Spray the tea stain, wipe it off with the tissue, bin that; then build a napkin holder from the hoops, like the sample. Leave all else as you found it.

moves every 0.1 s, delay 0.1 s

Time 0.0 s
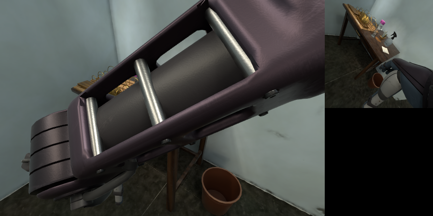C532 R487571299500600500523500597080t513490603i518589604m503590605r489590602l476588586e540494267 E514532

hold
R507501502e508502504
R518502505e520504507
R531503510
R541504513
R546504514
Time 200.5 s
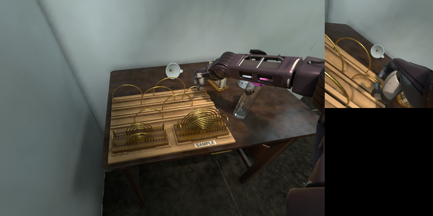C545 R539604384487599506481491598004t515528591i515551592m505536562r492534555l482533550e587544306 E488546

Ri501495500
Rt500502500i500495500
Rt500503500i500495500
Rt500504500
Rt500500499i500499500
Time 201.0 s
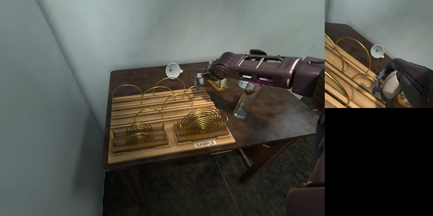C545 R539604384487599506481491598000t515530591i516545592m505536562r492534555l482533550e587544306 E488546

R500500499t501504497i501496497m500500499r500500499l500500499
Rt501508495i502492494m500500497r500500498l501500498
Rt502512493i503489492
Ri502490494m500500497r500500497l501500498
Rt501510495m500500497l501500498
Rr500500498
Rm500500497r500500498l500500498
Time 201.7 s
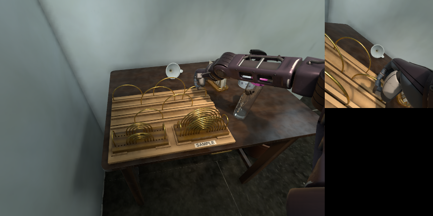C545 R539604384487599506481491598000t515532590i516543591m505537558r492534552l483533547e587544306 E488546

Rt501511494r500500498l500500498
hold
Rm500500498r500500498l500500498
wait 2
R499498499i502490493m500501499r499501499l500501499
R499495499
R499484499e501492498
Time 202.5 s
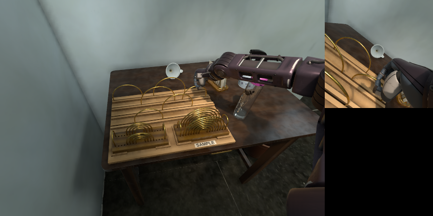C545 R539604384487599506481492598000t515532590i516543591m505537554r492534548l482533544e587544306 E488546

R499471499e502487496
R499458499m500500499r500501499l500501499e501481495
R497450497
R488452489
R477461480
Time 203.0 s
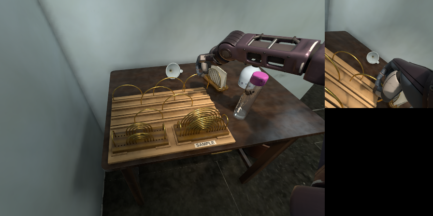C545 R539586383487599506481491598000t515532590i516543591m506537552r492535547l482535543e588537304 E488546

R467477471
R462491466
R459498463e494488500
R458499462e490488503
R458498462e487488505
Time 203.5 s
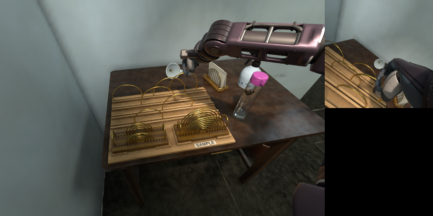C545 R521578368487599507481491598000t515532590i516543591m506537552r492535547l482535543e587530302 E488546

R459498463e483488507
R459499463e479487508
R458499463e475487509
R458499463e471487510
R458499463e467487510
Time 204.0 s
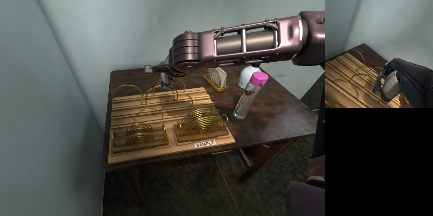C545 R500577349487599507481491598000t515532590i516543591m506537552r492535547l482535543e577524306 E488546

R459501463e464488509
R462507465e462492510
R473524475e467504512
R484539485
R494540494
